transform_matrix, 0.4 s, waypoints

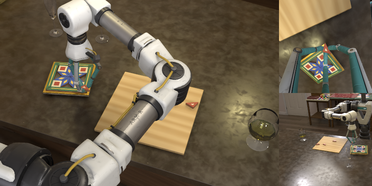R 552 48 880, 0 0 -100, -67 74 0, 16, tips 0 -13 199, 13 8 200, -12 7 199. Base. Camera -238 -502 1820, 64 28 -72, 40 -92 0
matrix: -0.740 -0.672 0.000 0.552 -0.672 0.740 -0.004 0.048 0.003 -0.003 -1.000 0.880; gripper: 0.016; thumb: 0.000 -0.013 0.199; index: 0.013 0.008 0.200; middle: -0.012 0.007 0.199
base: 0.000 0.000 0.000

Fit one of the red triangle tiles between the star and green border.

matrix: -0.671 -0.741 0.000 0.561 -0.741 0.671 0.004 0.122 -0.003 0.003 -1.000 0.871; gripper: 0.001; thumb: 0.000 -0.010 0.199; index: 0.009 0.005 0.198; middle: -0.008 0.005 0.198
